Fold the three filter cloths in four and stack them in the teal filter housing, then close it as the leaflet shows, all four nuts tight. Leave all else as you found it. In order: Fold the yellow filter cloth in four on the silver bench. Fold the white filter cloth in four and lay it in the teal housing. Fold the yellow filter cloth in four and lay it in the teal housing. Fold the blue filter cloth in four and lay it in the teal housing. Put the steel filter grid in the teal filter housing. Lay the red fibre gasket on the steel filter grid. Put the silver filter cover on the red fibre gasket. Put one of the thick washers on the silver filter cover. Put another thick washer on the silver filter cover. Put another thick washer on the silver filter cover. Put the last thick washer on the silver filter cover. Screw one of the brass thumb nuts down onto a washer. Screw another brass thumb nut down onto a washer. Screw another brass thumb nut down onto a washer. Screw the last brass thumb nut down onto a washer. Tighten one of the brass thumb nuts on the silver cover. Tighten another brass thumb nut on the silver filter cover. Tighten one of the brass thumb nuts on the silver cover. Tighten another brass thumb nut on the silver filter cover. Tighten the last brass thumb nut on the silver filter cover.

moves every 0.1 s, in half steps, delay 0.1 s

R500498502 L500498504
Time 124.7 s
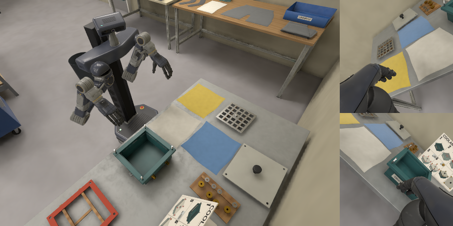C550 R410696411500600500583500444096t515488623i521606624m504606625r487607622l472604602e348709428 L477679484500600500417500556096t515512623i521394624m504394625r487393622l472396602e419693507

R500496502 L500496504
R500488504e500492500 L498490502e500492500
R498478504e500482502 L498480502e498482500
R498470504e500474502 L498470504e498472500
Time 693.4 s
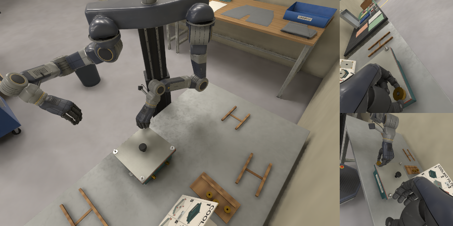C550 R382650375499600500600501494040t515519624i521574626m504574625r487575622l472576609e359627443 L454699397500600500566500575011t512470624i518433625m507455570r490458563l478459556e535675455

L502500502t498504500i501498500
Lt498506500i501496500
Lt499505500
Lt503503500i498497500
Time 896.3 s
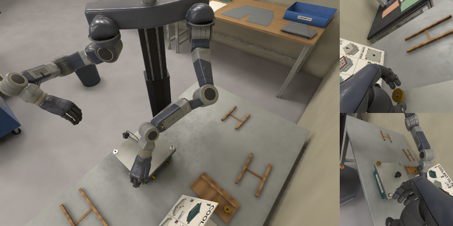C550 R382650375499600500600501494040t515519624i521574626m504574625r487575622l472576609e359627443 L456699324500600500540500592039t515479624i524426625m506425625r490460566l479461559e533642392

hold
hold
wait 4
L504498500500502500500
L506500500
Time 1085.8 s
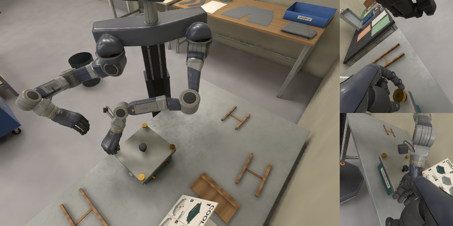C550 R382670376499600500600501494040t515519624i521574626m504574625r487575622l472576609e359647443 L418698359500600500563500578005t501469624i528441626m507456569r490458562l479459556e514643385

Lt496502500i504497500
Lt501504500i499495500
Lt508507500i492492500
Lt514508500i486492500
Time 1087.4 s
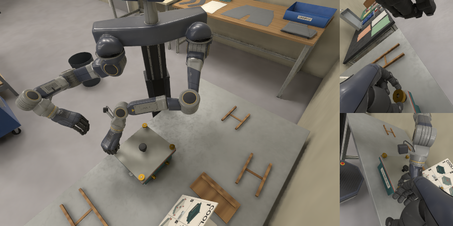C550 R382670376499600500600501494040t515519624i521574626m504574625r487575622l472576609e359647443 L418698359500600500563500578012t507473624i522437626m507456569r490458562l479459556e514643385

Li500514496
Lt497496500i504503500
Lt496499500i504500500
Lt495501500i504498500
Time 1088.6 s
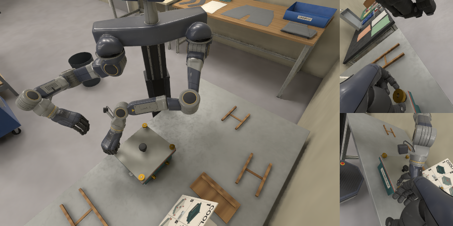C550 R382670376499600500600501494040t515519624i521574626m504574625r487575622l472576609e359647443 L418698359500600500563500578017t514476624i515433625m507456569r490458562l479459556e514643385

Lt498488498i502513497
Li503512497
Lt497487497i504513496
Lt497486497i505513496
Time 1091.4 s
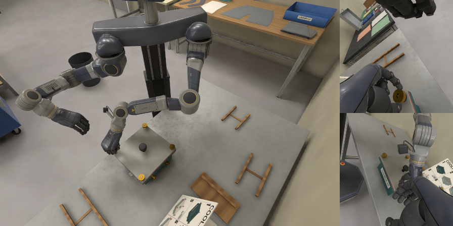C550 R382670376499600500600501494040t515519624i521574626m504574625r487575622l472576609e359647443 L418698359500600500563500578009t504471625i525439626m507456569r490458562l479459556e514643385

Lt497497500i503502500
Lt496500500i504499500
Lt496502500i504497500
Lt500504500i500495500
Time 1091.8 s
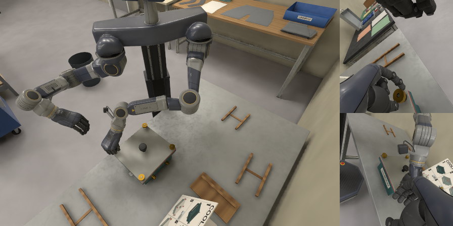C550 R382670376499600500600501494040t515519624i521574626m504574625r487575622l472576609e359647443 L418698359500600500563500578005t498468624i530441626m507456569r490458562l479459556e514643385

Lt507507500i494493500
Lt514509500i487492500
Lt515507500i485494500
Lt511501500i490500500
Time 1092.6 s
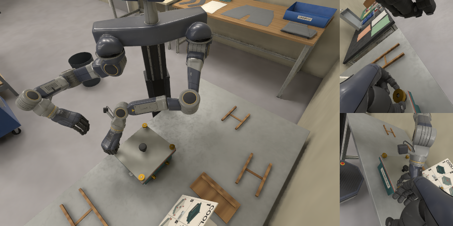C550 R382670376499600500600501494040t515519624i521574626m504574625r487575622l472576609e359647443 L418698359500600500563500578014t514474624i515435626m507456569r490458562l479459556e514643385

Lt498488497i503513496
Lt497487497i504513496
Lt497486497i505513496
Lt496485497i505514496
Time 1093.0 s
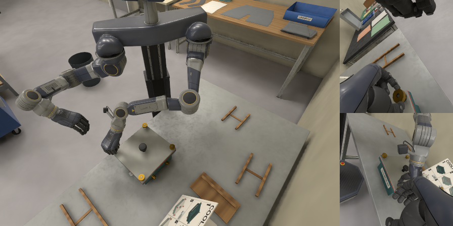C550 R382670376499600500600501494040t515519624i521574626m504574625r487575622l472576609e359647443 L418698359500600500563500578013t511474624i518436626m507456569r490458562l479459556e514643385

Lt497484498i504514497
Lt498483498i502515496
hold
Lt502485498i498514496
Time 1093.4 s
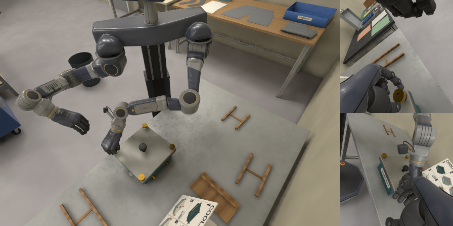C550 R382670376499600500600501494040t515519624i521574626m504574625r487575622l472576609e359647443 L418698359500600500563500578007t502469624i527440626m507456569r490458562l479459556e514643385

Lt496499500i503500500
Lt495501500i505498500
Lt498503500i503496500
Lt504506500i497493500
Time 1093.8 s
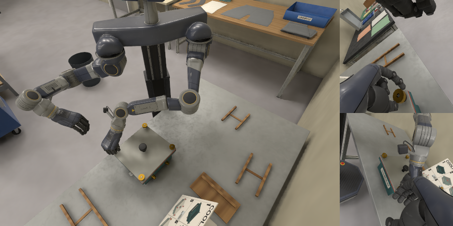C550 R382670376499600500600501494040t515519624i521574626m504574625r487575622l472576609e359647443 L418698359500600500563500578005t497468624i531441626m507456569r490458562l479459556e514643385

Lt511509500i489492500
Lt515508500i485493500
Lt513504500i488497500
Lt508497499i494504499
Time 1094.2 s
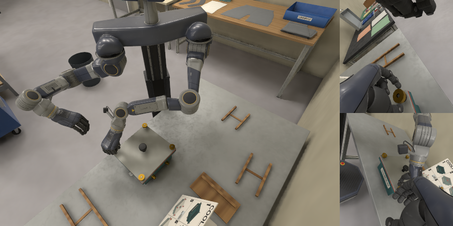C550 R382670376499600500600501494040t515519624i521574626m504574625r487575622l472576609e359647443 L418698359500600500563500578019t510477625i519431626m507456569r490458562l479459556e514643385

Lt504489498i499511498
Lt502486497i501514497
Lt498487498i501513498
Li502512497
Lt497487498i503513497
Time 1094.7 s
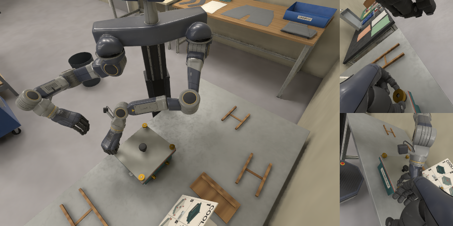C550 R382670376499600500600501494040t515519624i521574626m504574625r487575622l472576609e359647443 L418698359500600500563500578014t514474624i515435626m507456569r490458562l479459556e514643385

Lt497487497i505513496
Lt496485497i505514496
L502500502t496484497i504514496
Lt498484498i503515496
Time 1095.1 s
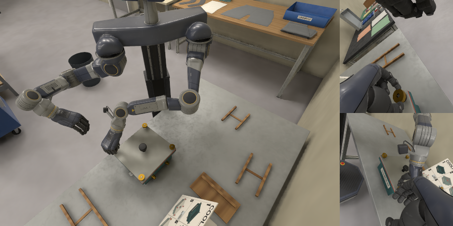C550 R382670376499600500600501494040t515519624i521574626m504574625r487575622l472576609e359647443 L418698359500600500563500578012t509473624i521436626m507456569r490458562l479459556e514643385

Lt499484498
Lt502484498i500514496
Lt497498500i503502500
Lt495501500i504499500
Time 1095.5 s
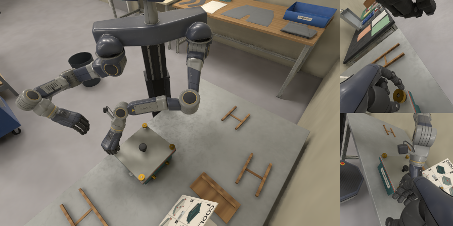C550 R382670376499600500600501494040t515519624i521574626m504574625r487575622l472576609e359647443 L418698359500600500563500578005t501468624i528441625m507456569r490458562l479459556e514643385

Lt496502500i503497500
Lt501505500i499494500
Lt509507500i493492500
Lt515508500i487492500
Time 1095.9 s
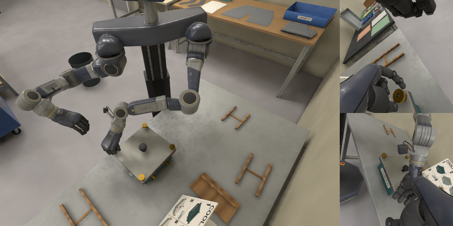C550 R382670375499600500600501494040t515519624i521574626m504574625r487575622l472576609e359647443 L418698359500600500563500578008t497470624i532439625m507456569r490458562l479459556e514643385

Lt515506500i486495500
Lt509500500i491501500
Lt504492499i496509499
Lt502486498i501514498
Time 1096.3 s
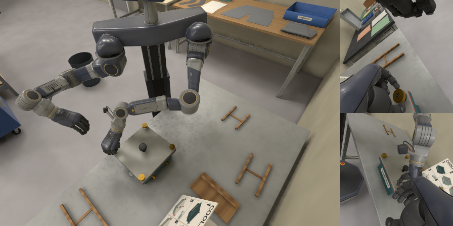C550 R382670376499600500600501494040t515519624i521574626m504574625r487575622l472576609e359647443 L418698359500600500563500578019t514477625i516431626m507456569r490458562l479459556e514643385

Lt499487497i502513497
Lt498488497i502513497
Lt498488497i503512496
Lt497487497i504513496
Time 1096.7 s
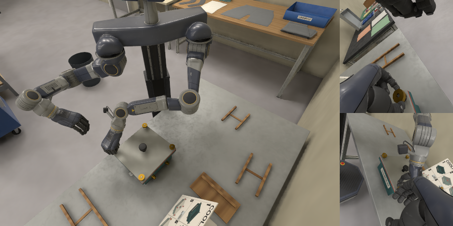C550 R382670376499600500600501494040t515519624i521574626m504574625r487575622l472576609e359647443 L418698359500600500563500578013t513474624i516435626m507456569r490458562l479459556e514643385

Lt497486497i505513496
Lt496485497i504514496
Lt497484498i503514496
Lt499483498i502515496
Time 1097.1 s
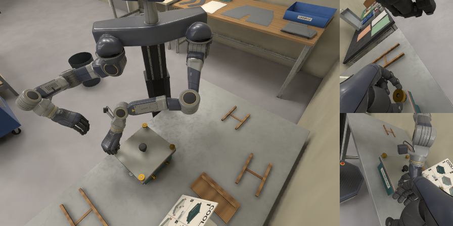C550 R382670376499600500600501494040t515519624i521574626m504574625r487575622l472576609e359647443 L418698359500600500563500578011t506472624i523437626m507456569r490458562l479459556e514643385

Lt501484498
Lt497496500i503503500
Lt496500500i503499500
Lt496501500i504498500
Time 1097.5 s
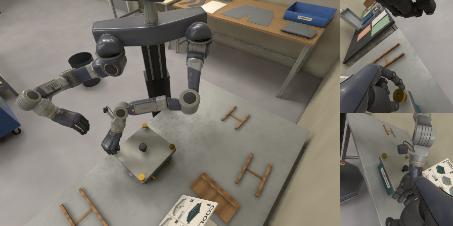C550 R382670376499600500600501494040t515519624i521574626m504574625r487575622l472576609e359647443 L418698359500600500563500578005t499468624i530441626m507456569r490458562l479459556e514643385

Lt499503500i501496500
Lt505507500i495493500
Lt512508500i488492500
Lt515507500i485493500
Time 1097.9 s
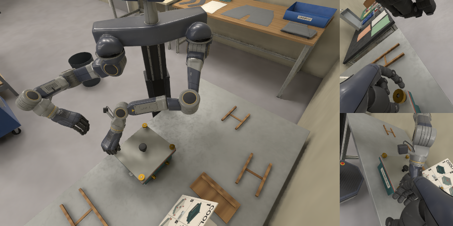C550 R382670376499600500600501494040t515519624i521574626m504574625r487575622l472576609e359647443 L418698359500600500563500578012t500473625i528436625m507456569r490458562l479459556e514643385

Lt512502500i489498500
Lt507495499i495506499
Lt503488498i500512498
Lt501486497i501514497
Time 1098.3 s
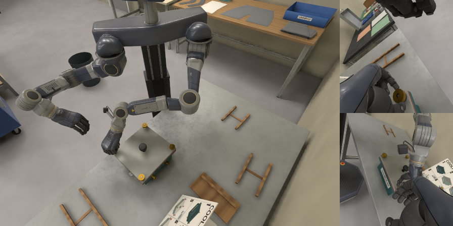C550 R382670376499600500600501494040t515519624i521574626m504574625r487575622l472576609e359647443 L418698359500600500563500578015t514475624i515434625m507456569r490458562l479459556e514643385

Lt498488497i502513497
Li503512497
Lt497487498i504513497
Lt497486498i505513497
Lt496485498
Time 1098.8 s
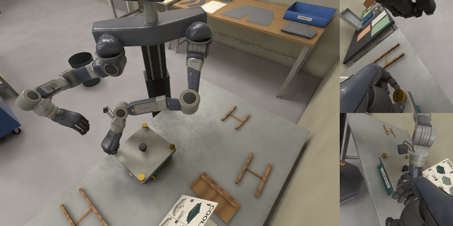C550 R382670376499600500600501494040t515519624i521574626m504574625r487575622l472576609e359647443 L418698359500600500563500578013t512474624i517436626m507456569r490458562l479459556e514643385

Lt497484497i503514496
Lt498484497i502515496
Lt500484498i501515496
Lt502484498
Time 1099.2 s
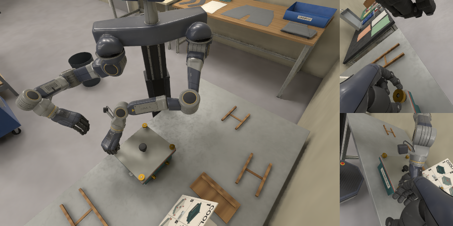C550 R382670376499600500600501494040t515519624i521574626m504574625r487575622l472576609e359647443 L418698359500600500563500578009t504471624i525439626m507456569r490458562l479459556e514643385

Lt497498500i504501500
Lt496501500i505498500
Lt497502500i504497500
Lt502505500i498494500
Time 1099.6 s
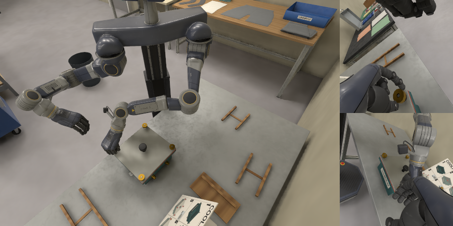C550 R382670376499600500600501494040t515519624i521574626m504574625r487575622l472576609e359647443 L418698359500600500563500578005t498468624i531441626m507456569r490458562l479459556e514643385

Lt510508500i491492500
Lt515508500i486493500
Lt514505500i487497500
Lt508498499i492503499
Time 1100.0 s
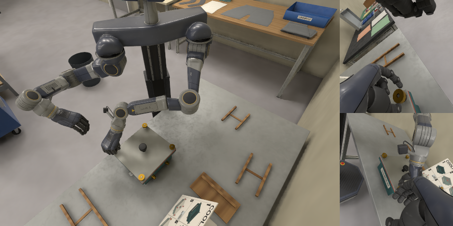C550 R382670376499600500600501494040t515519624i521574626m504574625r487575622l472576609e359647443 L418698359500600500563500578017t507476625i523432626m507456569r490458562l479459556e514643385

Lt504491498i498510498
Lt502486497i501513497
Lt499487498i502513498
Lt498488498i502512497
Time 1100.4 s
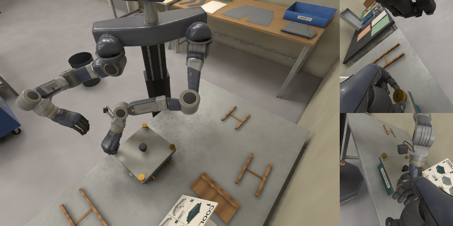C550 R382670375499600500600501494040t515519624i521574626m504574625r487575622l472576609e359647443 L418698359500600500563500578014t514474624i516435625m507456569r490458562l479459556e514643385

Lt497488498i503512497
L502500502t497487497i504513496
Lt496486497i504513496
Lt497485497i504514496
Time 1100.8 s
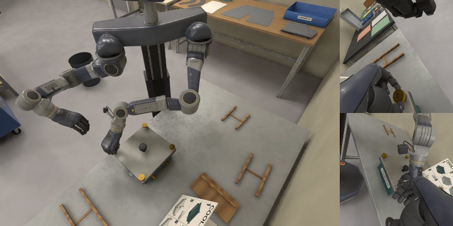C550 R382670376499600500600501494040t515519624i521574626m504574625r487575622l472576609e359647443 L418698359500600500563500578013t511474624i518436626m507456569r490458562l479459556e514643385

Lt497484498i503514496
Lt499483498i502515496
hold
Lt497497500i503502500
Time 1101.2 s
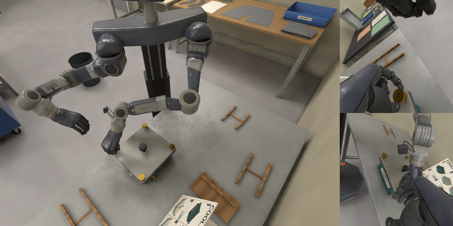C550 R382670376499600500600501494040t515519624i521574626m504574625r487575622l472576609e359647443 L418698359500600500563500578006t502469624i527440625m507456569r490458562l479459556e514643385

Lt496500500i504499500
Lt496501500i505498500
Lt500504500i501496500
Lt507507500i494493500
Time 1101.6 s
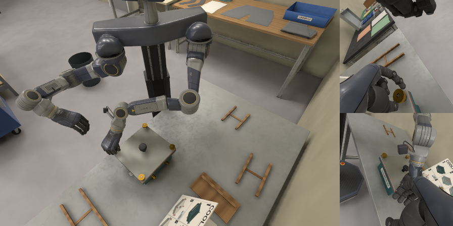C550 R382670375499600500600501494040t515519624i521574626m504574625r487575622l472576609e359647443 L418698359500600500563500578006t497469624i532440625m507456569r490458562l479459556e514643385

Lt513509500i487492500
Lt515507500i485494500
Lt511501500i490500500
Lt506493499i496507499
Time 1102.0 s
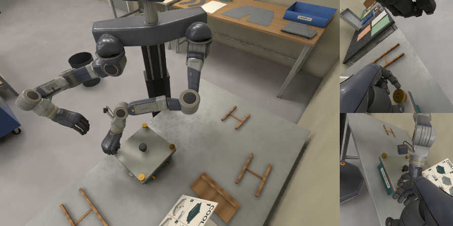C550 R382670376499600500600501494040t515519624i521574626m504574625r487575622l472576609e359647443 L418698359500600500563500578020t512478625i518431626m507456569r490458562l479459556e514643385

Lt502487498i500513498
Lt501486497i501513497
Lt498488497i502512497
Lt497488498i503512497
Lt497487497i504513496
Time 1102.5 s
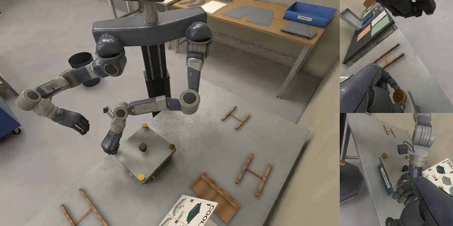C550 R382670376499600500600501494040t515519624i521574626m504574625r487575622l472576609e359647443 L418698359500600500563500578013t514474624i515435626m507456569r490458562l479459556e514643385

Lt496486497i504513496
Lt496485497i504514496
Lt497484498i504514497
Lt498484498i502514496
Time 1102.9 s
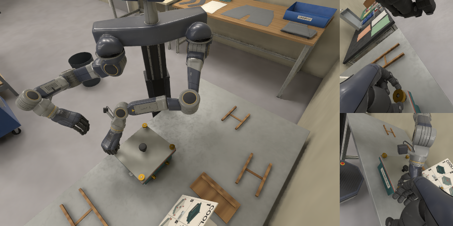C550 R382670376499600500600501494040t515519624i521574626m504574625r487575622l472576609e359647443 L418698359500600500563500578012t508473624i521437626m507456569r490458562l479459556e514643385

Lt500484498i500514496
Lt502484498i498514496
Lt496499500i504501500
Lt495501500i505498500
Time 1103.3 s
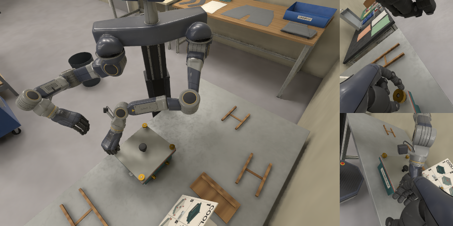C550 R382670376499600500600501494040t515519624i521574626m504574625r487575622l472576609e359647443 L418698359500600500563500578006t501469624i527441626m507456569r490458562l479459556e514643385

Lt498503500i503496500
Lt504506500i497493500
Lt511508500i489492500
Lt515508500i485493500
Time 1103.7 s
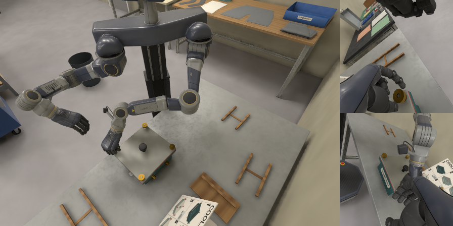C550 R382670375499600500600501494040t515519624i521574626m504574625r487575622l472576609e359647443 L418698359500600500563500578009t498471625i531437626m507456569r490458562l479459556e514643385

Lt513504500i488497500
Lt508497499i494504499
Lt503489498i499511498
Lt501486497i501514497
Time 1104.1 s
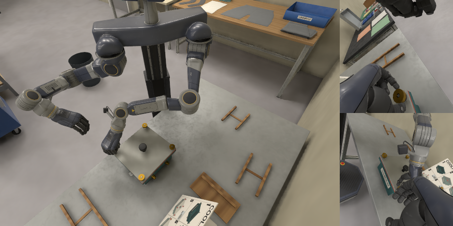C550 R382670376499600500600501494040t515519624i521574626m504574625r487575622l472576609e359647443 L418698359500600500563500578018t514476625i516432626m507456569r490458562l479459556e514643385

Lt498487497i502513497
hold
Lt498487498i504512497
Lt497487498i505513497
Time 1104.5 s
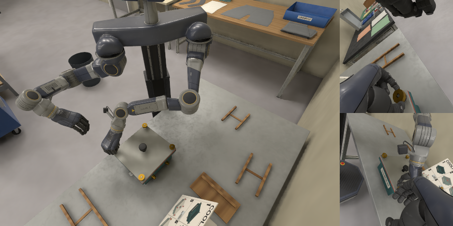C550 R382670376499600500600501494040t515519624i521574626m504574625r487575622l472576609e359647443 L418698359500600500563500578013t513474624i516436625m507456569r490458562l479459556e514643385

Lt496485498i505513497
Lt497484497i504514496
Lt498484497i502514496
Lt500484498i501515496
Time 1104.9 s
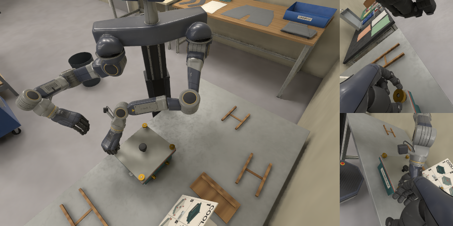C550 R382670376499600500600501494040t515519624i521574626m504574625r487575622l472576609e359647443 L418698359500600500563500578011t506472625i524437626m507456569r490458562l479459556e514643385

Lt502484498
Lt497498500i503502500
Lt496501500i504498500
Lt496502500i503497500
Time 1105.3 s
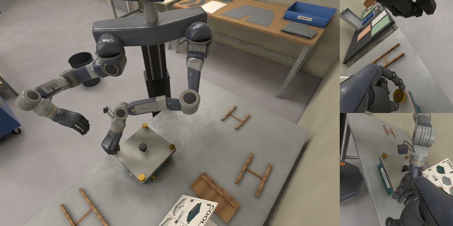C550 R382670376499600500600501494040t515519624i521574626m504574625r487575622l472576609e359647443 L418698359500600500563500578005t499468624i530442626m507456569r490458562l479459556e514643385

Lt501505500i499494500
Lt508507500i492492500
Lt514508500i486492500
Lt515506500i486495500
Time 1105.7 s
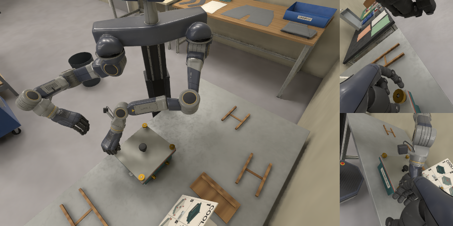C550 R382670376499600500600501494040t515519624i521574626m504574625r487575622l472576609e359647443 L418698359500600500563500578014t502474625i527434626m507456569r490458562l479459556e514643385

Lt510500500i492501500
Lt505492499i497509499
Lt502486498i501514498
Lt498487497i501513497
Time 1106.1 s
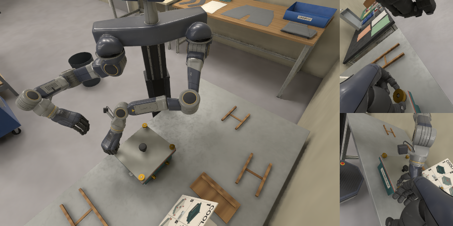C550 R382670376499600500600501494040t515519624i521574626m504574625r487575622l472576609e359647443 L418698359500600500563500578015t514475624i516435626m507456569r490458562l479459556e514643385

Li502512497
Lt498487497i503512496
L502500502t497487497i504513496
Lt496486497i504513496
